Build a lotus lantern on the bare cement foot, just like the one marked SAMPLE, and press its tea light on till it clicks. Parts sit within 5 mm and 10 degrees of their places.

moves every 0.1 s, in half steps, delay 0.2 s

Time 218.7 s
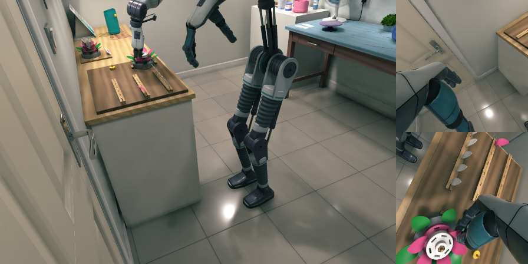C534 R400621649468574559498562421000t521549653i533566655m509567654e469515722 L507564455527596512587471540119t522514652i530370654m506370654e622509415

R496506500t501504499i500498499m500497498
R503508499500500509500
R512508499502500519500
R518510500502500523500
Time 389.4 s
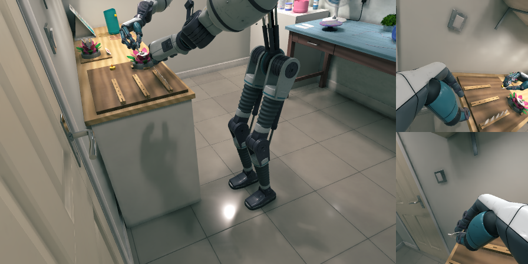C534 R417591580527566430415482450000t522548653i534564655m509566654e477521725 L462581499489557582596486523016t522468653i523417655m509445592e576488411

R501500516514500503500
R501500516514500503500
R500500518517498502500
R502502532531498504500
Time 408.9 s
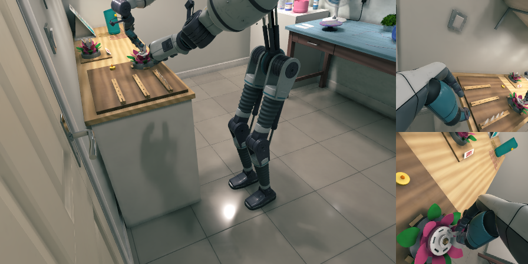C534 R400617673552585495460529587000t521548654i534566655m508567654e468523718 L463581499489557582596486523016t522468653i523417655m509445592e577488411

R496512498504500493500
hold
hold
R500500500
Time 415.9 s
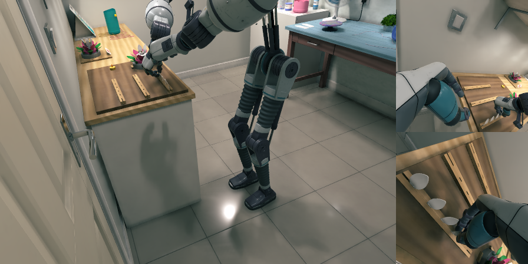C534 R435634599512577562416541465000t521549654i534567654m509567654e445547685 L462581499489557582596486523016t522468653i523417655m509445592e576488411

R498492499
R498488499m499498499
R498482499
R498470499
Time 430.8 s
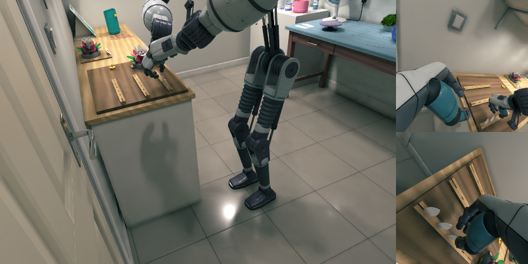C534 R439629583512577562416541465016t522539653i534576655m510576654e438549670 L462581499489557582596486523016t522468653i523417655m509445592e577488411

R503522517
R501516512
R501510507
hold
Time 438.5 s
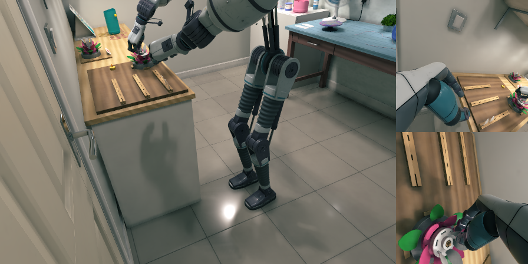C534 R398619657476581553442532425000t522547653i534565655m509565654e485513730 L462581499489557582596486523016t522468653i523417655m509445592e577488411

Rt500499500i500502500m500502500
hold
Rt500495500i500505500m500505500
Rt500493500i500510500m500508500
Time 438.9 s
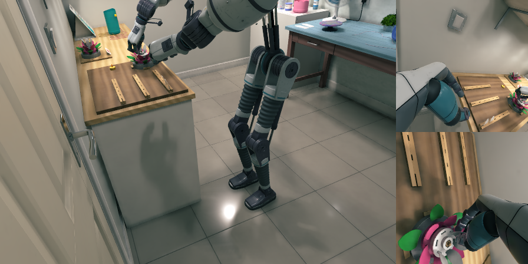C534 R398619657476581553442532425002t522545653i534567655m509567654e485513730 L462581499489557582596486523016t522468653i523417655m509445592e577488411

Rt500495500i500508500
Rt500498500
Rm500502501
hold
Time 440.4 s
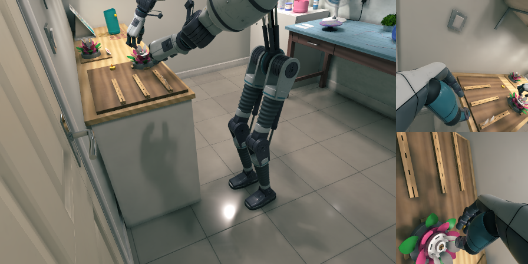C534 R403604647478581554439532427016t522539653i534576655m509576655e483513729 L462581499489557582596486523016t522468653i523417655m509445592e576488411

R558492381504522497500
R559498380505522498500
R562502379504522495500
R562502379504522495500e394550385
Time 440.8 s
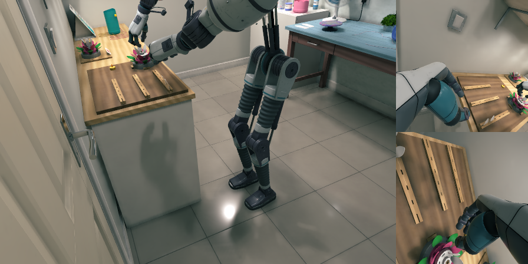C534 R414600625487580558430534437016t522539653i534576655m509576655e464521716 L462581499489557582596486523016t522468653i523417655m509445592e576488411

R562502379504520497500e399548375
R560502378504520497500e406548365
R561504381504522495500e417552357
R558504381504522495500e427540353
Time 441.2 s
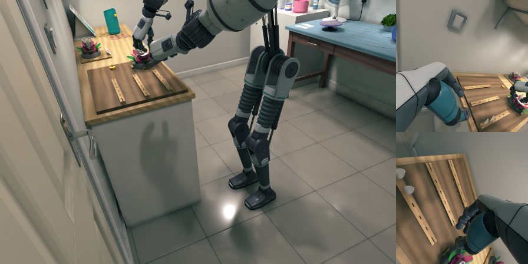C534 R428600600497579561423537449016t522540653i534576655m509576655e444531691 L462581499489557582596486523016t522468653i523417655m509445592e576488411

R557514388502520496500e432506353
R548540408502516496500e442478369
R533568432501512498500e457470392
R518594462e477488429
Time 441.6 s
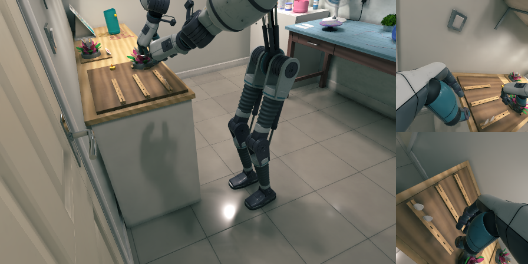C534 R440602577508578562417540461016t522540653i534576655m509576655e430534662 L462581499489557582596486523016t522468653i523417655m509445592e576488411

R507604486498502499500e496520462
R502590501e506536487
R499558502
R499530502
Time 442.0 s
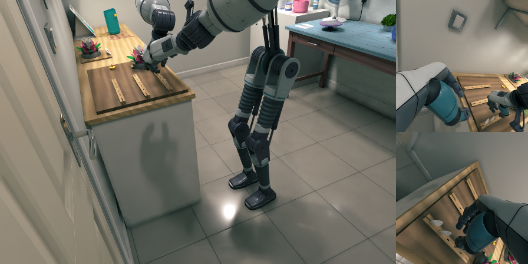C534 R444621570512577563416541466016t522540653i534576655m509576655e427536651 L462581499489557582596486523016t522468653i523417655m509445592e576488410

hold
hold
R500498500500500500500
hold
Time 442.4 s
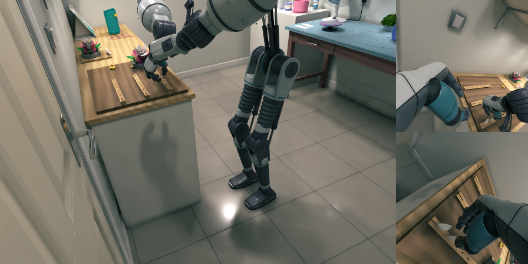C534 R443627570512577562416541465016t522540653i534576655m509576655e428538651 L462581499489557582596486523016t522468653i523417655m509445592e577488411

hold
R501504503
R503510508
R505518513
R505522518
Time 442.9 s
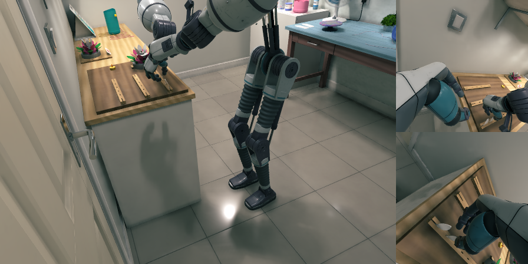C534 R444627570512577562416541465016t522540653i534576655m509576655e428538651 L462581499489557582596486523016t522468653i523417655m509445592e577488411

R504522520
R503522517
R503516513
R501510507
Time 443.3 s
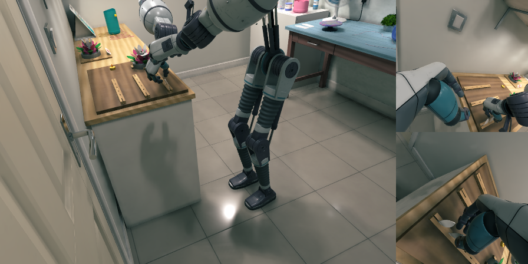C534 R444632574512577562416541465016t522540653i534576655m509576655e429540654 L462581499489557582596486523016t522468653i523417655m509445592e577488411

R501504503
hold
hold
Rt500502500i499497500m500498500
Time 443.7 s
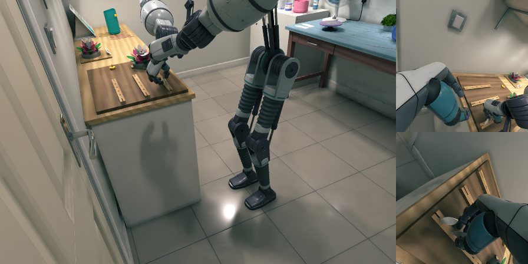C534 R445634575512577562416541465016t522540653i534576655m509576655e430541655 L462581499489557582596486523016t522468653i523417655m509445592e577488411

Rt500506500i499494500m500495500
Ri500493500m500495500
Rt499505500i500493500m500495500
Rt499505500i500493500m500495500
Rt500505500m500495500
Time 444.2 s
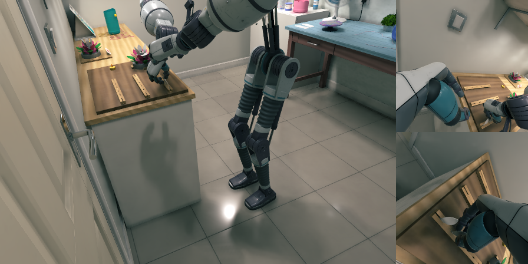C534 R445634575512577562416541465006t522545653i534570655m509571655e430541655 L462581499489557582596486523016t522468653i523417655m509445592e577488411

Rt500503500i500497499m500495500
Rt501504498i499496498m500499499
Rt501506497i499495498m500499498
hold
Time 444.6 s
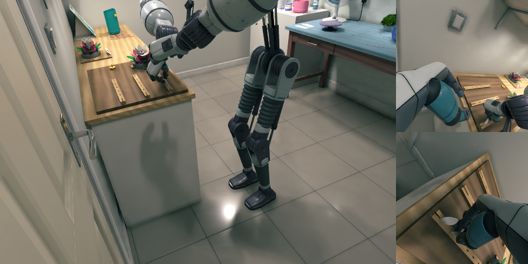C534 R445634575512577562416541465000t521547654i534566655m509566655e430541655 L462581499489557582596486523016t522468653i523417655m509445592e576488411

Rt501507498i499494498m500498499
hold
R500496500
R500492500
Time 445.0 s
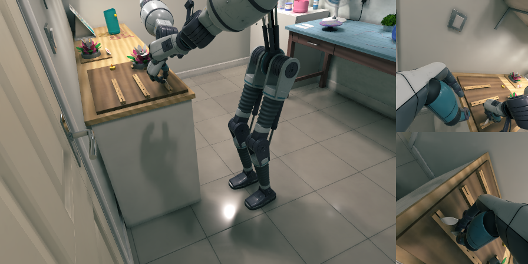C534 R445634575512577562416541465000t521547653i534565655m509566654e430541655 L462581499489557582596486523016t522468653i523417655m509445592e577488411

R498488499
R498482499
R500470500e495480502
R500458500e495474502
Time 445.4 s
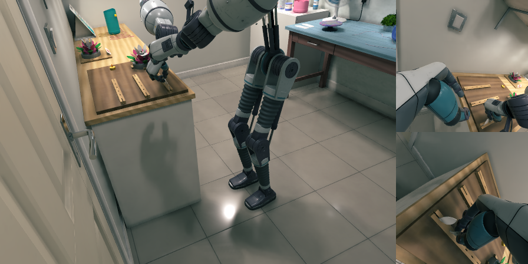C534 R445631575512577562416541465000t521548653i534565655m509566654e430540656 L462581499489557582596486523016t522468653i523417655m509445592e577488411

R500442500e495470506
R500430500e494466508
R500436500
R500452500
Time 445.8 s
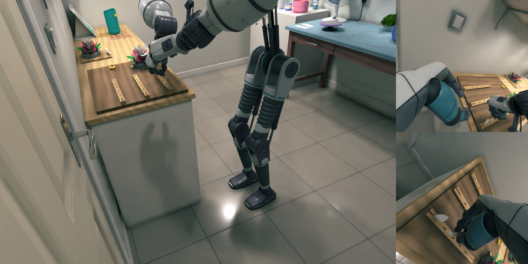C534 R445620575512578562416541465000t521548653i534564655m509566654e429534657 L462581499489557582596486523016t522468653i523417655m509445592e576488411

R500474500
hold
hold
hold
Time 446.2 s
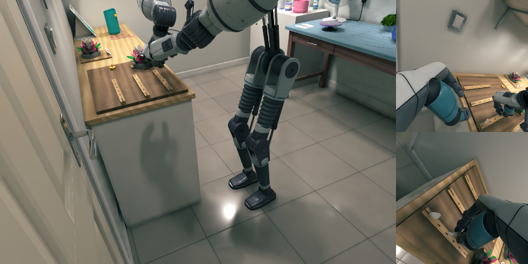C534 R445613575512578562416541465000t521548653i534564655m509566654e428531658 L462581499489557582596486523016t522468653i523417655m509445592e577488410

R498484504500498500500
R497464512500494500500
R484444532497482501500
R470440557497468501500e526444593
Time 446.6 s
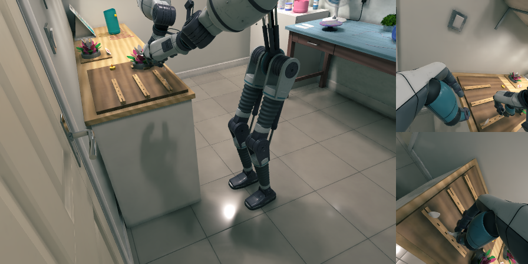C534 R444610576511577562416541464000t521548653i534564655m509566654e428529659 L462581499489557582596486523016t522468653i523417655m509445592e577488410

R457452579495456502500e548442630
R448472593493448501500e574452654
R447490599494446499500e592458661
R449494600494448499500e609464658
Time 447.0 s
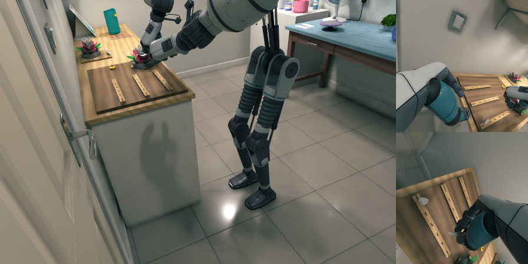C534 R435600590492580560430539439000t521548653i534564655m509566654e437518684 L462581499489557582596486523016t522468653i523417655m509445592e577488410

R453498600494448499500e625478650
R460500600494448499500e638488641
R465500603492448498500
R468498602493450496500
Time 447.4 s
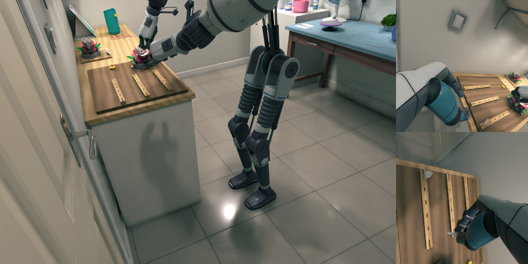C534 R425600610471582550458536417000t521548653i534564655m509566654e462513714 L462581499489557582596486523016t522468653i523417655m509445592e577488410

R470502597495452497500
R471502591495454497500
R470502588495454496500
R467502586496456494500t501507498i499497499
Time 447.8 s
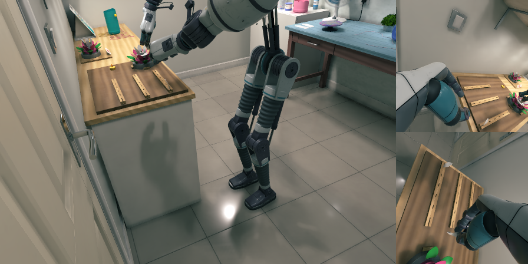C534 R418600629458584534491533406000t521548653i534564655m509567654e489512732 L463581499489557582596486523016t522468653i523417655m509445592e577488410

R463502584498456495500e554504522
R461516583497456496500
R462532582497456496500
R472544562498466495500
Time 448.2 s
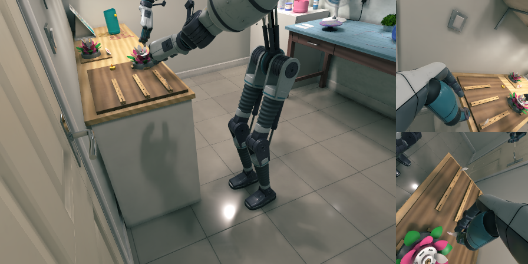C534 R411601646452586517522530407000t521548653i534564655m509567654e502512738 L462581499489557582596486523016t522468653i523417655m509445592e577488410

R482542536499482497500
R491526513502492501500
R499510502
hold
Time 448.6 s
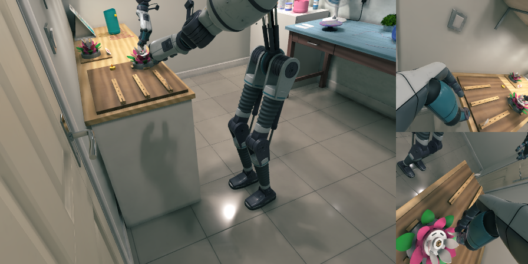C534 R407609655452587507538528412000t521548653i534564655m509567654e501512737 L462581499489557582596486523016t522468653i523417655m509445592e576488411

hold
R496510503502504496500
R493520505503506495500
R495524506503504495500
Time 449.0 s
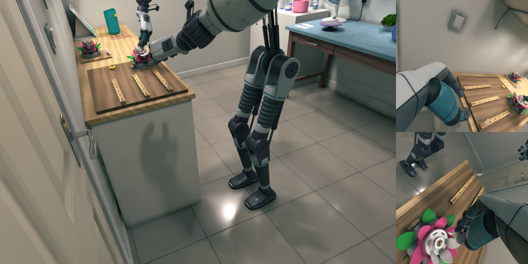C534 R407609655452587509537529412000t521548653i534564655m509567654e500512737 L463581499489557582596486523016t522468653i523417655m509445592e576488411

R498520504
R500514500
R500510500
R498508499
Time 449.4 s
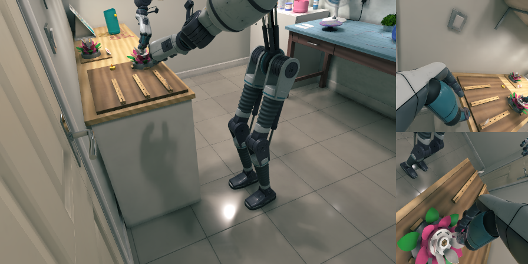C534 R406614656455589510537529412000t521548653i534564655m509567654e497512736 L462581499489557582596486523016t522468653i523417655m509445592e576488411

R496506498
R495506497
R496506498499500502500
R502508501496500507500
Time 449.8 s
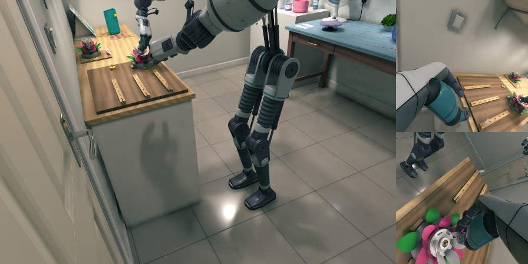C534 R406615656455588510537529412000t521548653i534564655m509567654e496512736 L462581499489557582596486523016t522468653i523417655m509445592e577488411

R509508504494500513500
R513510506493500514500
R511510505493500514500
R507512504495500511500
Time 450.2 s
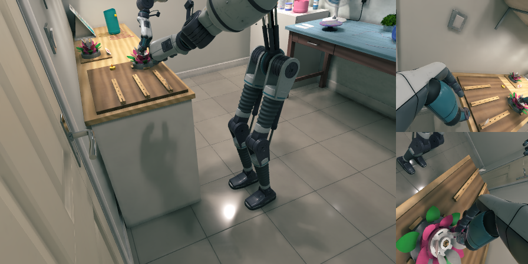C534 R406617656448585507534529411000t521548653i534564655m509566654e500512737 L462581499489557582596486523016t522468653i523417655m509445592e576488411

R504510502496500507500
R502506501
hold
Rt502505499i499497499m500499500
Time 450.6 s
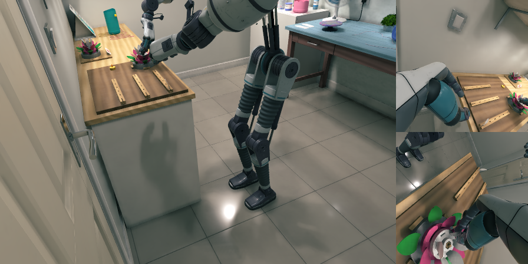C534 R407619656444582505533528410000t521548653i534564655m509566654e503512738 L462581499489557582596486523016t522468653i523417655m509445592e577488411

hold
Rt501504499i499498499
Rt500501500i500499500m500499500
Rt500499500i501500500m500500499
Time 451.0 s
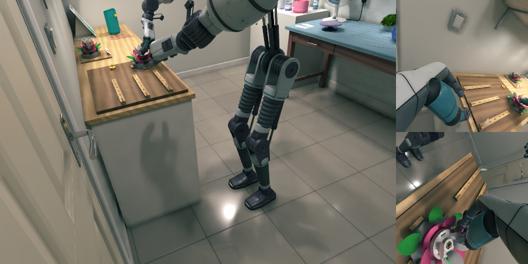C534 R407619656444582505533528410000t521548653i534565655m509567655e503512738 L462581499489557582596486523016t522468653i523417655m509445592e577488411

Ri500501500
Rt500499500m500501500
Ri499502500m500502500
Rt500497500i500503500m500504500
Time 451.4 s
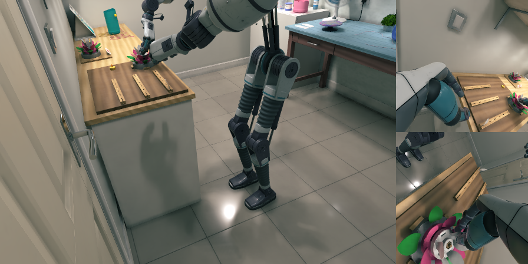C534 R407619656444582505533528410000t521546653i534566655m509568654e503512738 L462581499489557582596486523016t522468653i523417655m509445592e576488411

Rt500493500i500508500m500507500
Ri500509500
Rt500497500m500504501
Rm500502500
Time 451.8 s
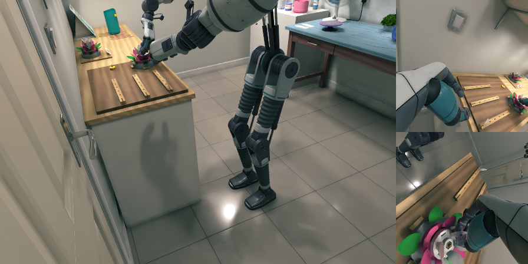C534 R407619656444582505533528410013t521541653i534573655m509574654e503512738 L462581499489557582596486523016t522468653i523417655m509445592e577488411

hold
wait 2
R504494500
R510484498e519504507
R517466497
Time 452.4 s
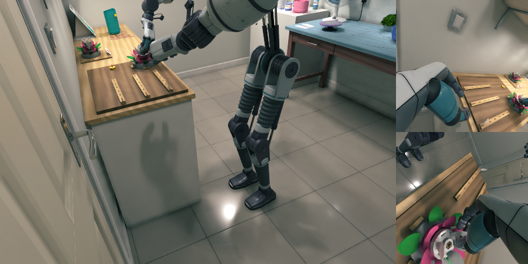C534 R407619656444582505533528410016t521540653i534576655m509576654e503512738 L462581499489557582596486523016t522468653i523417655m509445592e577488411

R522450491500504500500
R529436472501512498500
R530432448503522499500
R529446427504532497500
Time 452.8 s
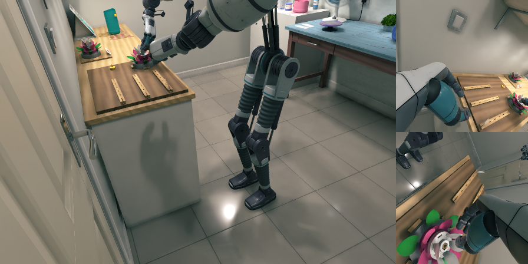C534 R411611655444582507531528409016t521540653i534576655m509576654e510512740 L462581499489557582596486523016t522468653i523417655m509445592e576488411

R525468417504536497500e458508486
R523482413504538497500
R520488410502540496500
R520494405502544496500
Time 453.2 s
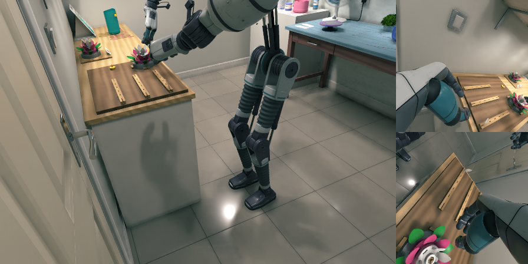C534 R417601641448583521511531405016t521540653i534576655m509576654e502512738 L463581499489557582596486523016t522468653i523417655m509445592e576488410

R520498401503546495500
R523500393503548495500
R527500386503548495500
R531500382503550495500
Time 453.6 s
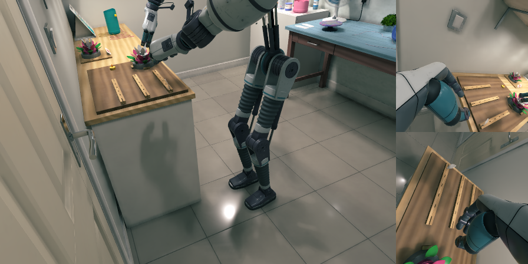C534 R422600622460584538482533407016t521540653i534576655m509576654e477513726 L462581499489557582596486523016t522468653i523417655m509445592e576488411

R538500383501552494500e356510367
R542500383501552494500e366510354
R548500383501554494500e381514344
R553500383501556494500e397520338
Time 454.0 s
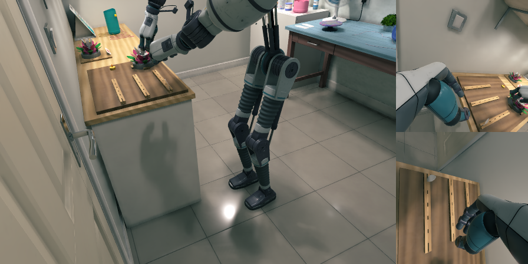C534 R430600598480584550451536420016t521540653i534576655m509576654e448515699 L462581499489557582596486523016t522468653i523417655m509445592e576488410

R556504381499558493500e413526333
R553512383499556493500e433534338
R541536398499550493500e454546362
R528564420498540495500e476556395
